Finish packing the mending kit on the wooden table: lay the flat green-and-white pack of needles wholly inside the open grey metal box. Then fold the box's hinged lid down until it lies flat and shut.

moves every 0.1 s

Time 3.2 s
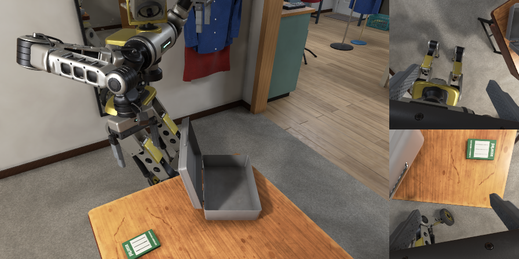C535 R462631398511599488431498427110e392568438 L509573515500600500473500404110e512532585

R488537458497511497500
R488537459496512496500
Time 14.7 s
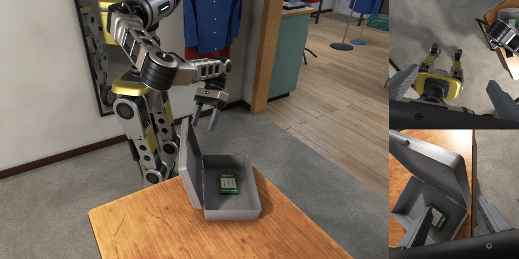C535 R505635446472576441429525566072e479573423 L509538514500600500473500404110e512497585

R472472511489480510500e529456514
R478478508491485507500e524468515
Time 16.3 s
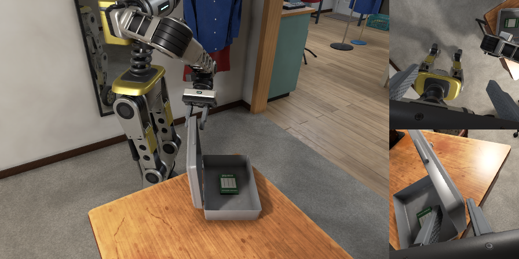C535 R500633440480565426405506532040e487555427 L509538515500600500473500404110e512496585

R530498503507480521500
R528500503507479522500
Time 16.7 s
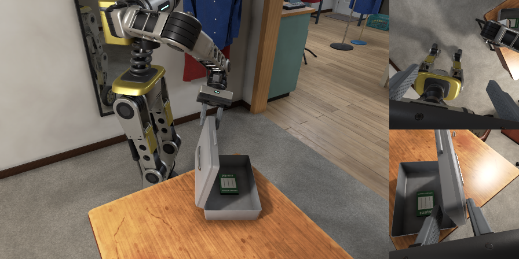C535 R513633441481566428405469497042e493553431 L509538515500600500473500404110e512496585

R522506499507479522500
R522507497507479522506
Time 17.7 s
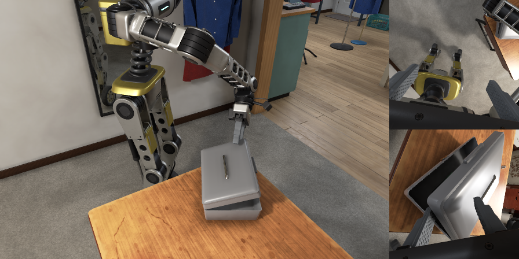C535 R537651438481570431477429434067e502566442 L509538514500600500473500404110e512496585

R510517501504488512500e503515508
R509513502503489510503e501516505
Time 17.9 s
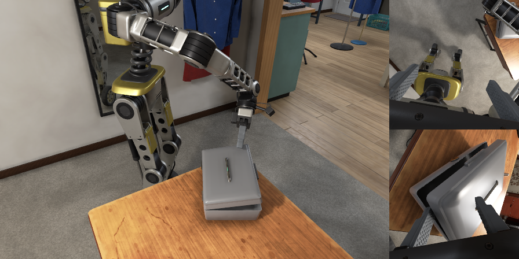C535 R539655438481570432490429430070e503569444 L509538514500600500473500404110e512496585

R506510504502491508500
R504507506502493505500
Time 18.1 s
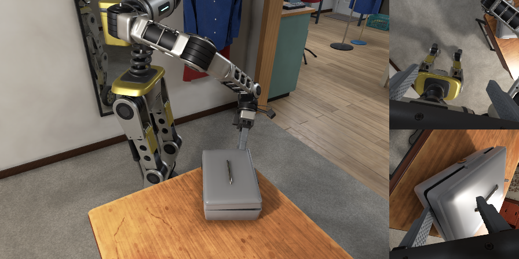C535 R540657439481570432498430429069e504572445 L509538514500600500473500404110e512497585

R502506508
R500507508
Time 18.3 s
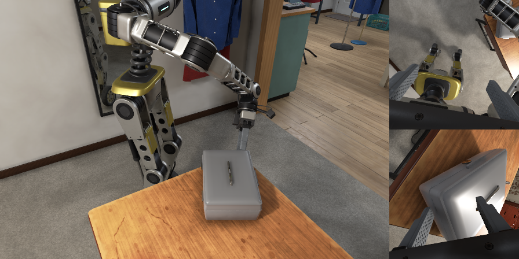C535 R541658441482571432500431428069e504573446 L509538515500600500473500404110e512497585

R500505505500500500500
hold
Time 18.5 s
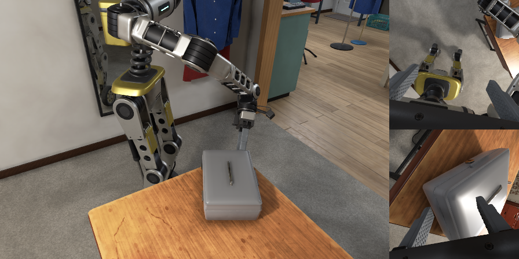C535 R541659441482571432500431428069e505574447 L509538514500600500473500404110e512497585

hold
R502490509500500500521
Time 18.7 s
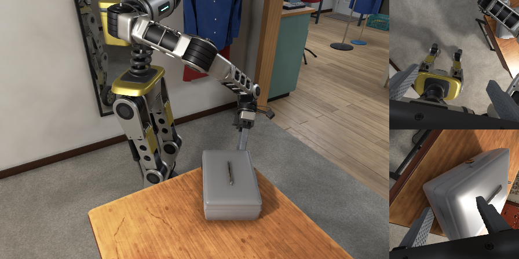C535 R541659442482571432500431428074e505574448 L509538514500600500473500404110e512497585

R504479518500500500534
R505469521
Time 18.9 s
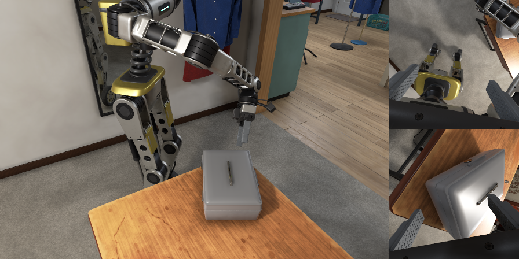C535 R542653446482571432500431428103e506572448 L509538514500600500473500404110e512497585

R505462519500500500504
R504457515
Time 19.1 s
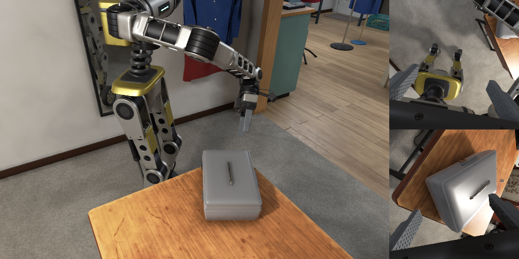C535 R543644450482571432500431428107e506567449 L509538514500600500473500404110e512497585

R503457513500501501503
R502464510
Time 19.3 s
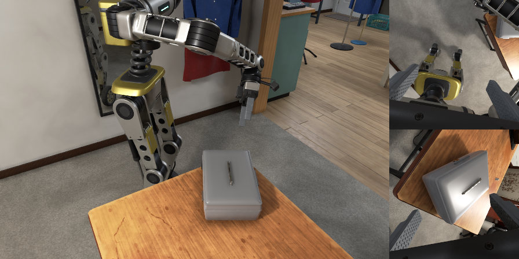C535 R544635453482571432500431428110e507562448 L509538514500600500473500404110e512497585

R502473507
R501485503
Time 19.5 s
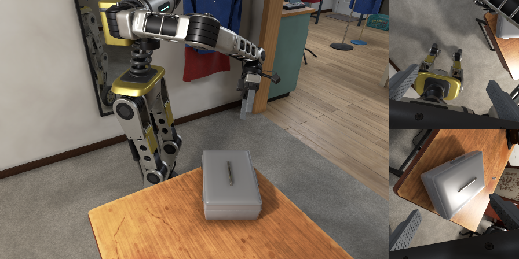C535 R544630454482571432500431428110e507558448 L509538514500600500473500404110e512497585

R500495501
hold
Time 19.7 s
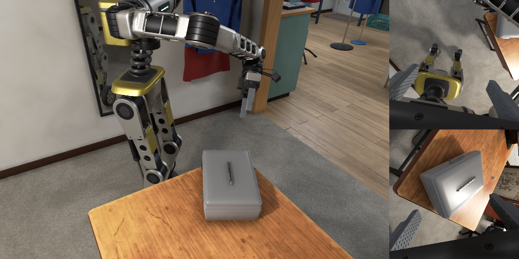C535 R544629454481571432500431428110e507557448 L509538514500600500473500404110e512497585

hold
hold
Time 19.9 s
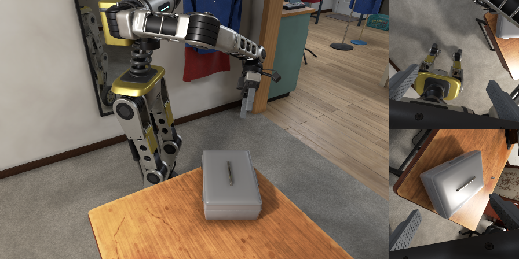C535 R544629454481571432500431428110e507558448 L509538514500600500473500404110e512497585

hold
hold
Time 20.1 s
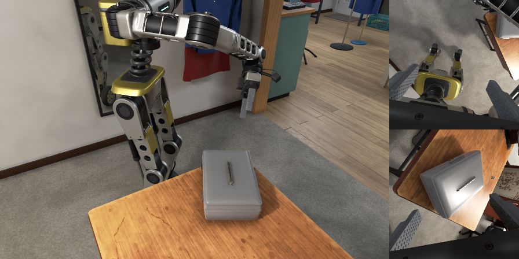C535 R544629454481571432500431428110e507558449 L509538514500600500473500404110e512497585

hold
hold
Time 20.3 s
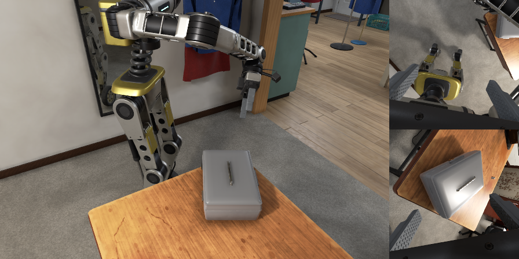C535 R544629454481571432500431428110e507558449 L509538514500600500473500404110e512497585

done
